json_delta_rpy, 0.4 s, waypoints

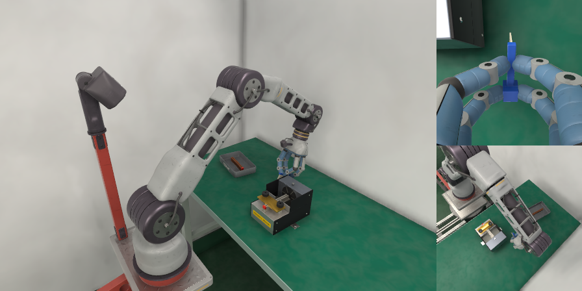R 875 42 78, -33 1 -94, 1 100 0, 0, tips 18 -6 145, 18 11 145, -18 14 146, -18 -12 145. Base. Camera 119 -625 715, 48 74 -46, 83 -56 -3

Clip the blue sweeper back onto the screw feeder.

{"arm": {"position": {"x": -27.6, "y": -28.2, "z": 85.7}, "rotation": {"roll": -0.2, "pitch": -13.9, "yaw": 0.0}, "thumb": {"thumb_x": -0.4, "thumb_y": 39.8, "thumb_z": -33.8}, "index": {"index_x": 0.0, "index_y": -53.3, "index_z": -54.7}, "middle": {"middle_x": 0.0, "middle_y": -56.2, "middle_z": -54.4}, "ring": {"ring_x": 0.0, "ring_y": 53.8, "ring_z": -51.8}}, "base": {"forward": 0.1, "left": -0.1, "turn_left": 0.0}}
